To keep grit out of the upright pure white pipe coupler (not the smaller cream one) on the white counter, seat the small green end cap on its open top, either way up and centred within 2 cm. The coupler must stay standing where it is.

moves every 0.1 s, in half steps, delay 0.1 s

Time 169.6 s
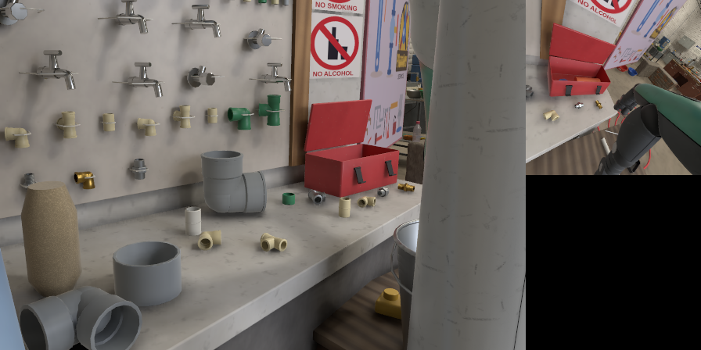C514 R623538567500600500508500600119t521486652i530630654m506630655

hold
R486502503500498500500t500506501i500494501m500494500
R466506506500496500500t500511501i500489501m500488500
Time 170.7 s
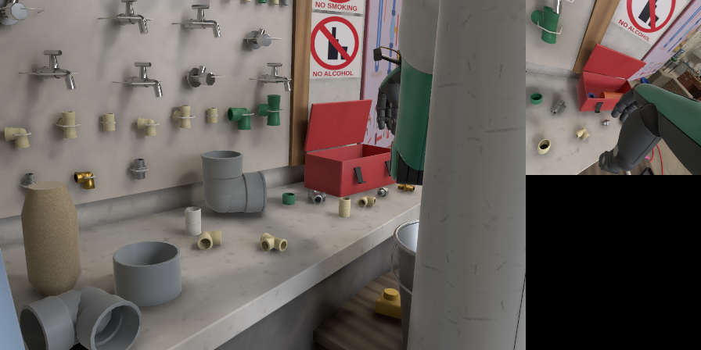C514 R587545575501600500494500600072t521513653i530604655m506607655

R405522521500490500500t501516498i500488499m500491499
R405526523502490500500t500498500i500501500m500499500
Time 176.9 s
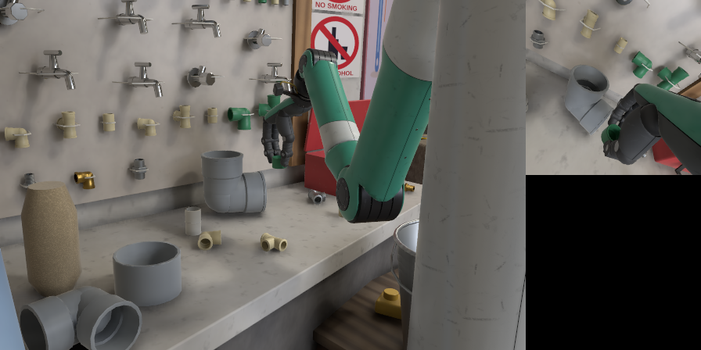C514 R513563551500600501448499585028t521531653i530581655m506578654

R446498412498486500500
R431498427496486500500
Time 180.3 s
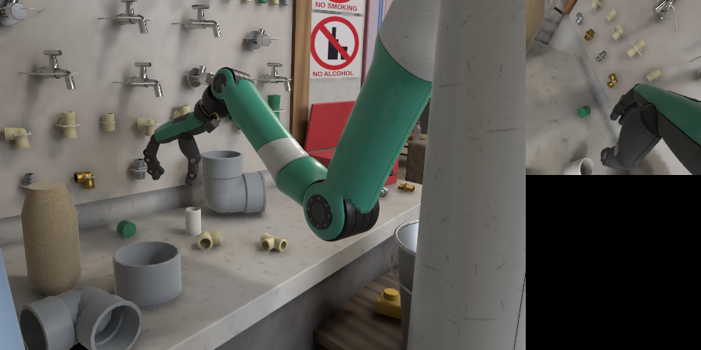C514 R450570527490594531402485515060t521518653i530598655m506598654

R477512488518470501500
R477512488518468501500
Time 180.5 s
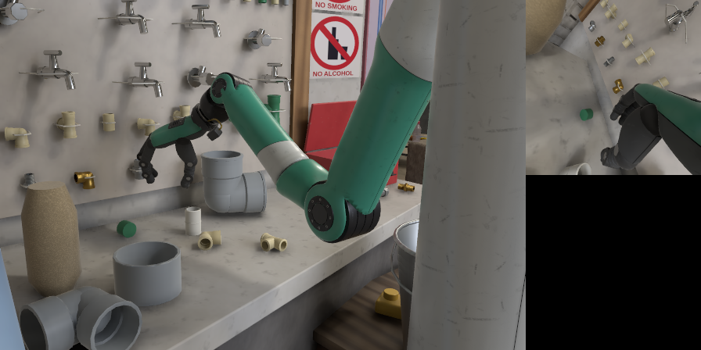C514 R448571526486592537401484502060t521518653i530598655m506598654

R477514490518468503500
R477514490518468503500
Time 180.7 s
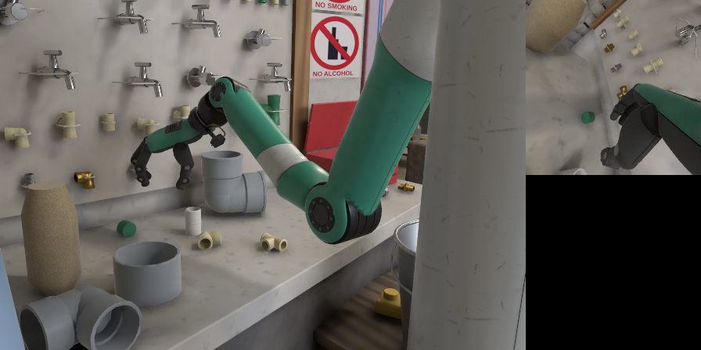C514 R445572525481589541402484489060t521518653i530598655m506598654

R477514488518468501500
R477516488516468501500
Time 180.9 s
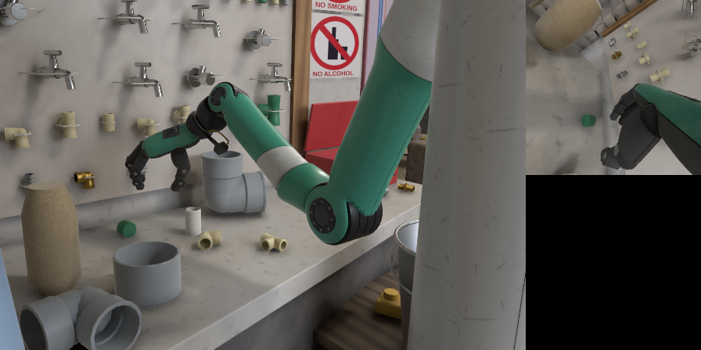C514 R443573524477587544403485479060t521518653i530598655m506598654

R477514490516468501500
R477514490518468501500
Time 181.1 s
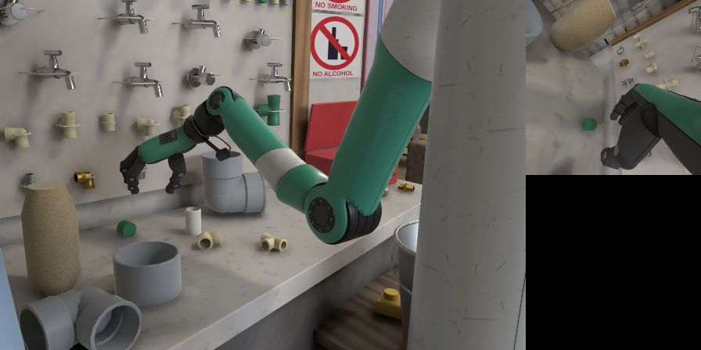C514 R439576522470583547408487463060t521518653i530598655m506598654

R477514490518468501500
R477514490518468501500
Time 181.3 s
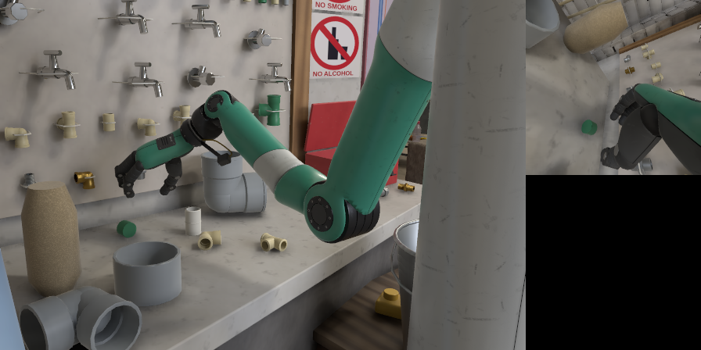C514 R436577521464580548413490451060t521518653i530598655m506598654

R477512492518468503500
R477514490516470503500
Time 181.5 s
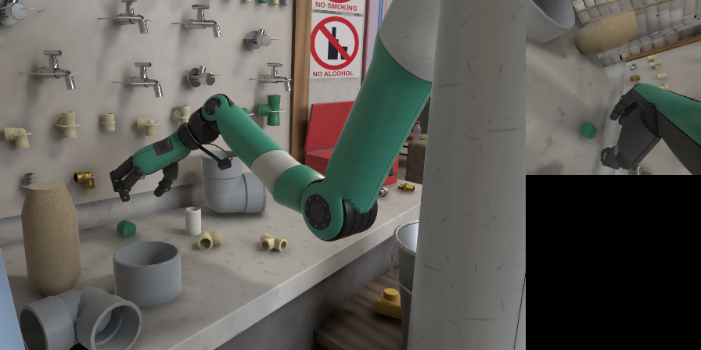C514 R433578520457576549420493440060t521518653i530598655m506598654

R479514491514472501500
R483510493514474499500
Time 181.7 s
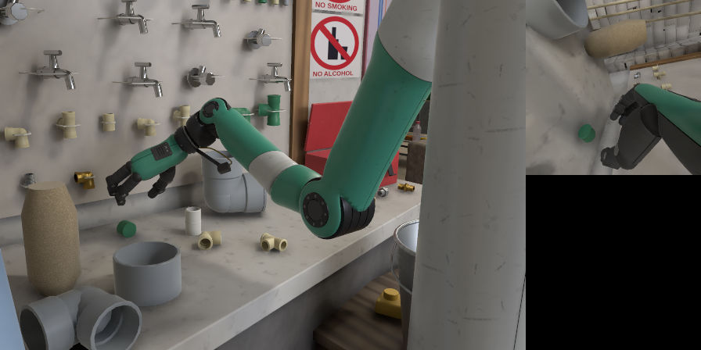C514 R431579520453573549425496434060t521518653i530598655m506598654

R490506497510484499500
hold
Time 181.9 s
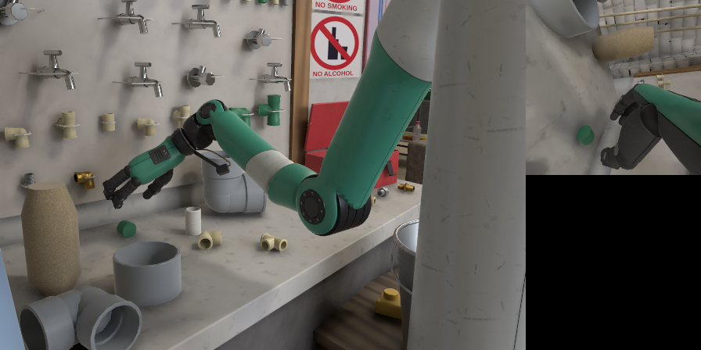C514 R429580519449571548431500427060t521518653i530598655m506598654

hold
R496520502
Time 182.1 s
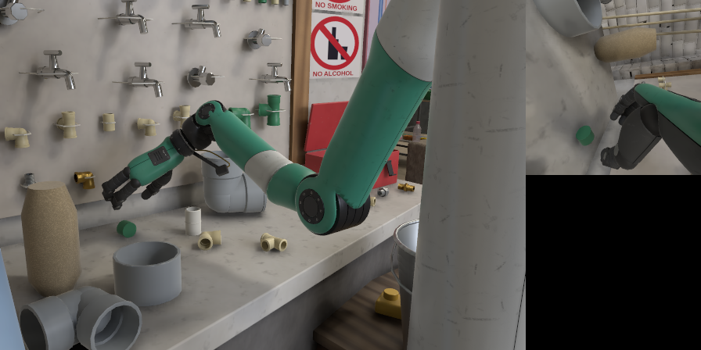C514 R429580519448571548432500427060t521518653i530598655m506598654

R492542507
R489560511
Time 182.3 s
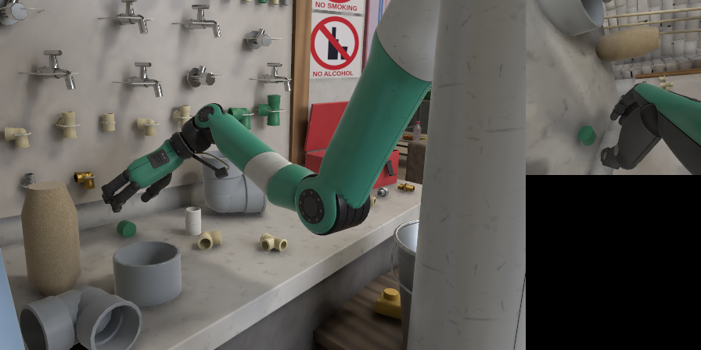C514 R428585520448571548432500427060t521518653i530598655m506598654

R489566511
R491556509
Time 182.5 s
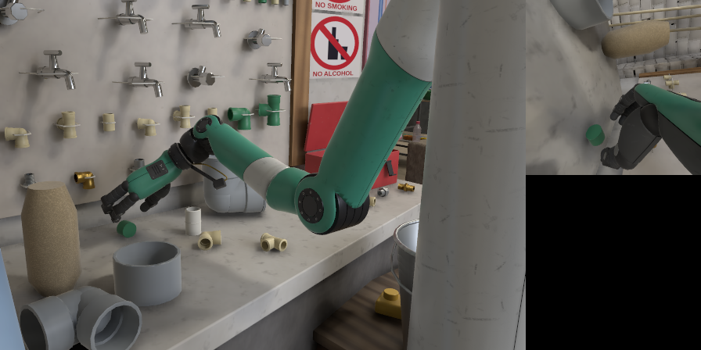C514 R427593521448571548432500427060t521518653i530598655m506598654

R492540507
R494528504
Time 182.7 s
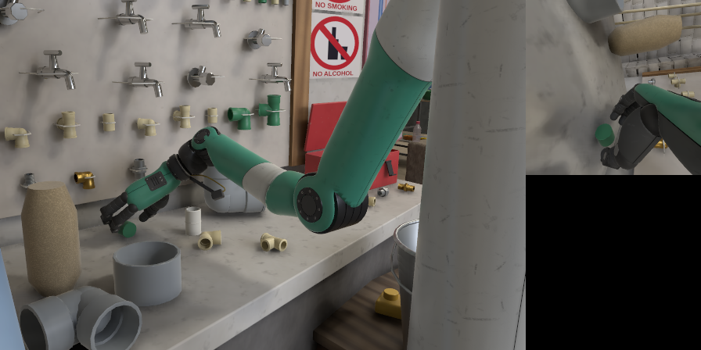C514 R426597522448571548432500427060t521518653i530598655m506598654

R496518504
R500508502
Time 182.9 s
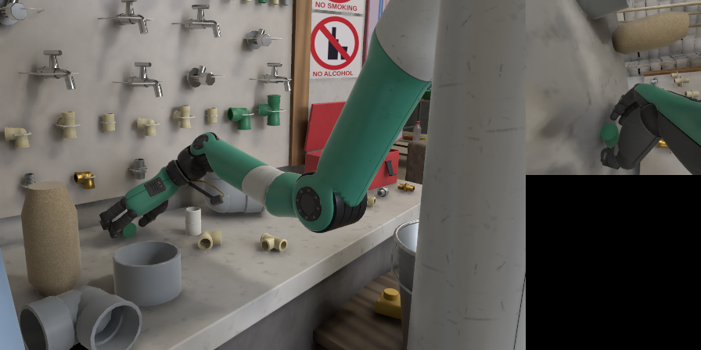C514 R426599522448571548432500427060t521518653i530598655m506598654

R500502500
hold
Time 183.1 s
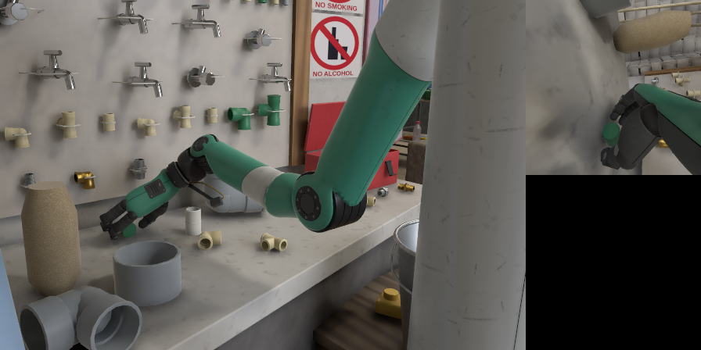C514 R426600522448571548432500427060t521518653i530598655m506598654

hold
Rt500504500i500497500m500497500
Rt500506500i500495500m500495500
Ri500495500m500495500
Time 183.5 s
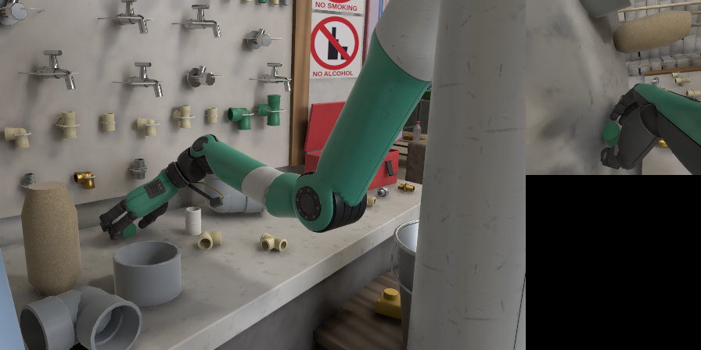C514 R426600522448571548432500427056t521519653i530596655m506597654

Rt500505500i500495500m500495500
Rt500504500i500494500m500495500
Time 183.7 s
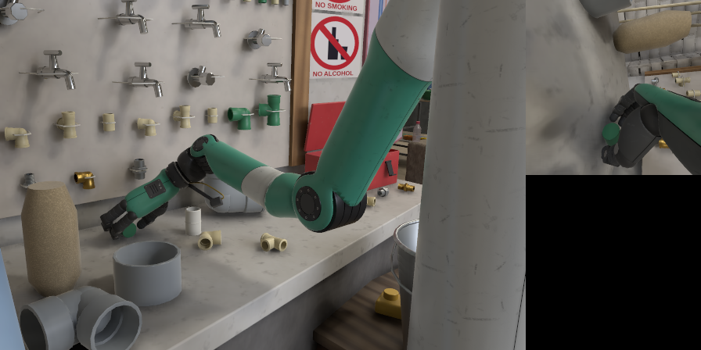C514 R426600522448571548432500427050t522523653i530593655m506593654

Rt500504500i500494500m500495500
Rt500504500i500494500m500495500
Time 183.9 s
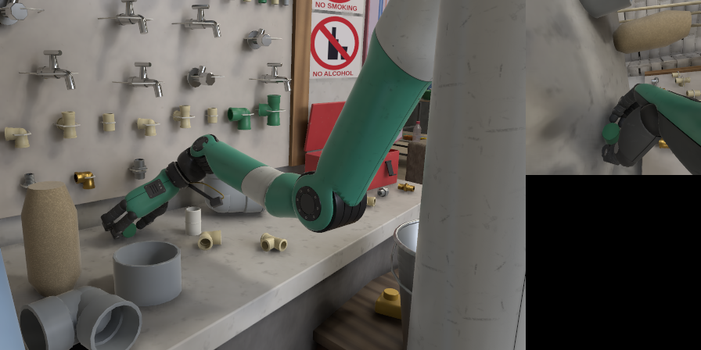C514 R426600522448571548432500427044t522525653i530589655m506590654

Rt500504500i500494500m500495500
Rt500504500i500494500m500495500
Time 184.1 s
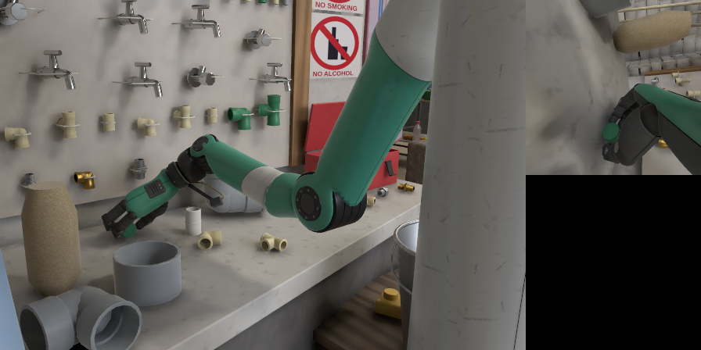C514 R426600522448571548432500427038t522528653i530585655m506587654

Rt500505500i500494500m500495500
Rt499500500i500499500m500495500
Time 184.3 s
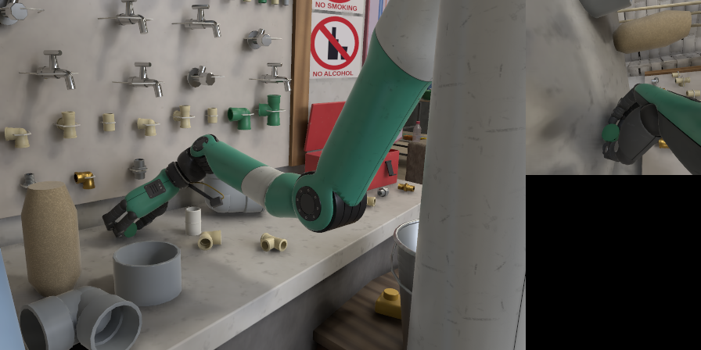C514 R426600522448571548432500427033t522529654i530582655m506584654

Rm500495500
Rm500499500
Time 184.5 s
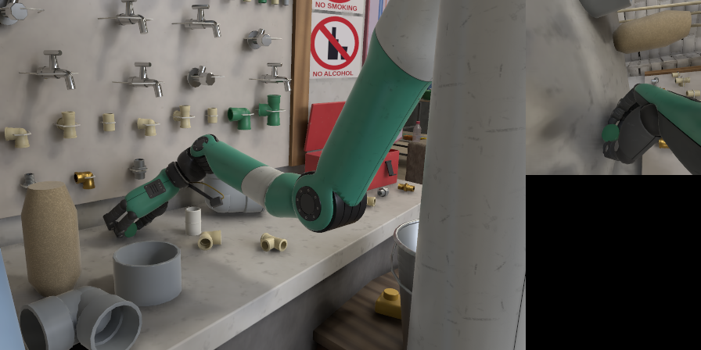C514 R426600522448571548432500427032t521529654i530582655m506581655

Rt501509499i500494499
Rt501514497i500491498m500499499
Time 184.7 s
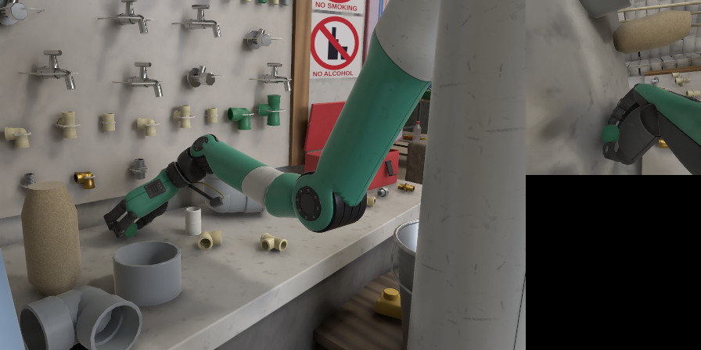C514 R426600522448571548432500427032t521528654i530582655m506580655

Rm500498499
Ri499491498m500496499
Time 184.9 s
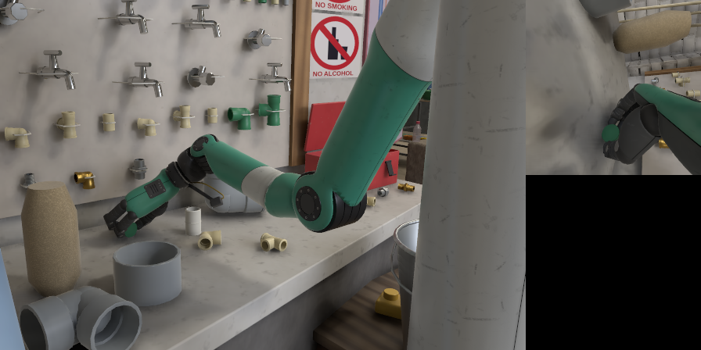C514 R426600522448571548432500427029t521531653i530581655m506581654

R502490500t502512498
R502480498498502500500i499490498
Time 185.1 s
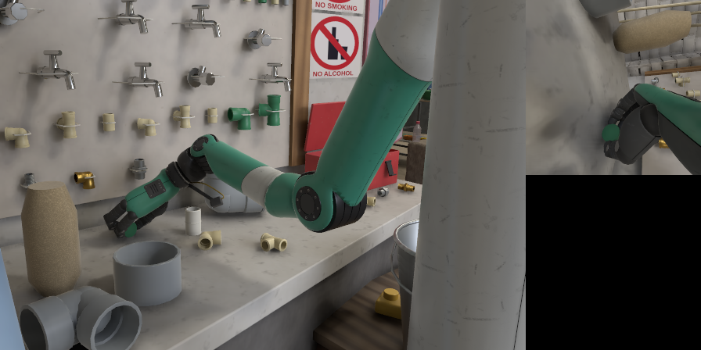C514 R426600522448571548432500427029t521531653i530581655m505580654

R502472498492508501500i500490497
R500468498484512503500
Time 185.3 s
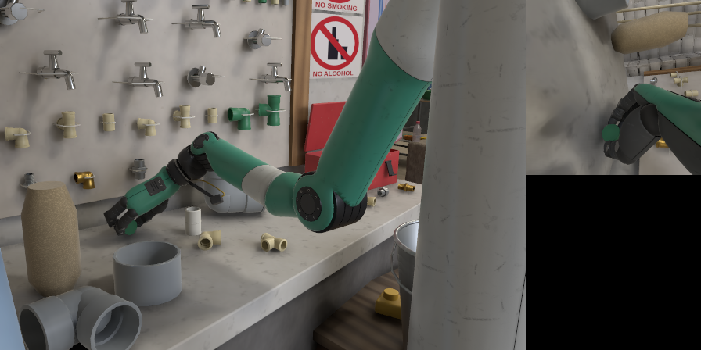C514 R426597522449571548431499428029t521531653i530581655m505580654

R500466500478518504500t502513497i500490497
R502466500474522504500
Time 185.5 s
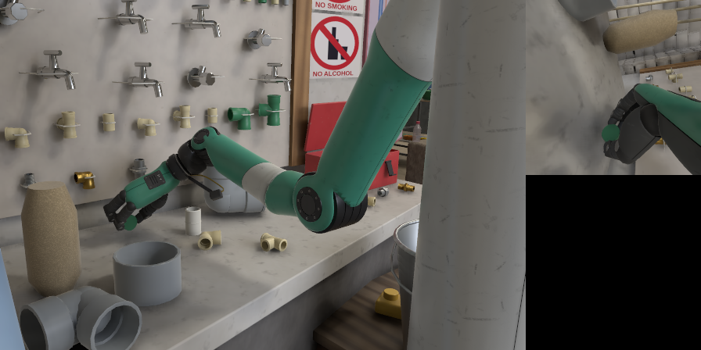C514 R426594522451574546427493432029t521531653i530581655m505580654

R502464498472522504500t502514497i499490497
R502466500472522504500i499489497
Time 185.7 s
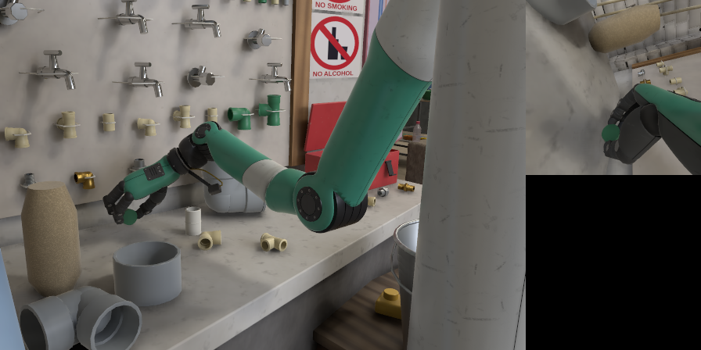C514 R426590521453578542421485440029t521531653i530581655m505580654

R502466500472524502500t502515497i499488497
R504466500472524502500m501496499
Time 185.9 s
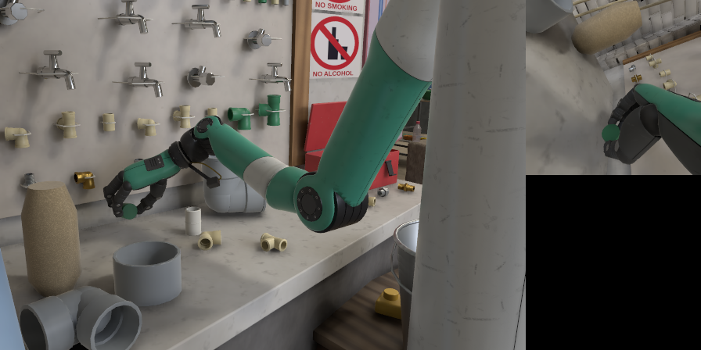C514 R427587521455581538418480446029t521531653i530581655m505580654

R506468502472522504500
R508468503472522504500m500496498
